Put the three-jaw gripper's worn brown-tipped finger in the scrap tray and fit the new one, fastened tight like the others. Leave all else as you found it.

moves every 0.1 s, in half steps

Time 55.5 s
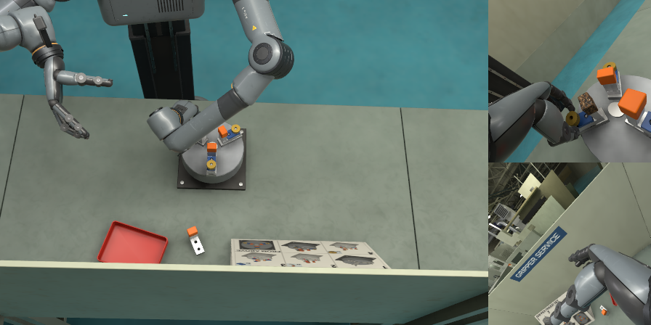C566 R437752391591521466461527412096t517487622i529606623m506607625r482607621e342794455 L478873442499600500453500412017t515476623i526431625m506455564r487459558e532777442

L504498502498604499500i500499500m500501505r500501504
L504498502500604500500t501501500m500500506r500501505
L502500501501580498500t501501500i500499500m500500506r500501506
L499500502499540497500t501501500m500500506r500500505
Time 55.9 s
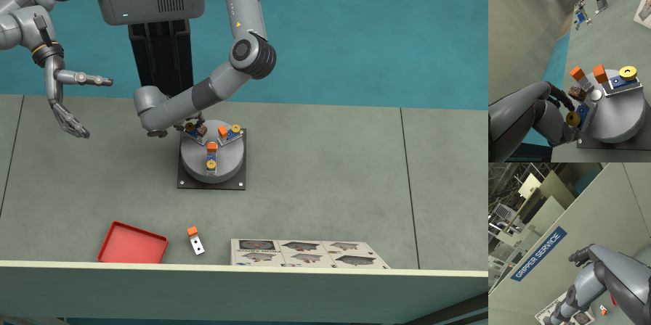C566 R437752391591521466461527412096t517487622i529606623m506607625r482607621e342794455 L478872443500600500407500463018t516478623i526430625m506456570r487460563e521772438

L500500500500512500500
Lm500500503
Lr500500501
hold
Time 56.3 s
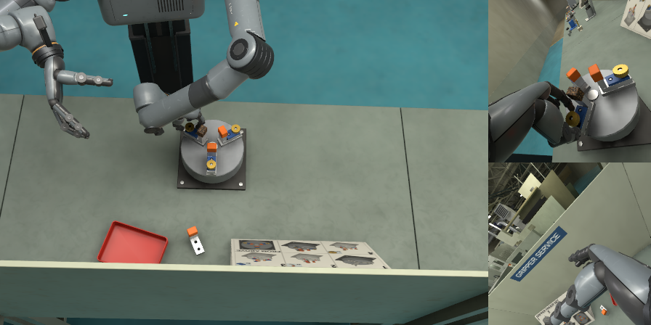C566 R437752391591522466461527412096t517487622i529606623m506607625r482607621e342794455 L478873443500600500405500468019t516478623i526429625m506456574r487460566e520771438

L499500502498498499500t501495500i500504500
hold
L499500502500498500500t500496500i499504500
L500498500500496500500t500497500i500504500
